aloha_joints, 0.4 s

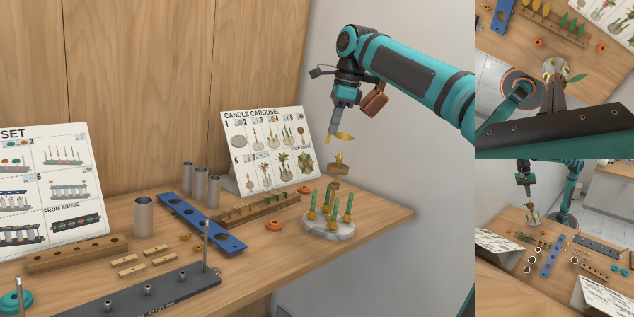R joints 30 -13 89 4 99 119, 459 -215 300, 11 1 -99, 52 -85 4, 1. Camera 56 700 517, 59 -74 -32, -77 -64 8
[0.530, -0.229, 1.559, 0.068, 1.723, 2.074, 0.01]

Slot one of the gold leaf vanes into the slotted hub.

[0.590, -0.261, 1.563, 0.008, 1.781, 2.647, 0.00]
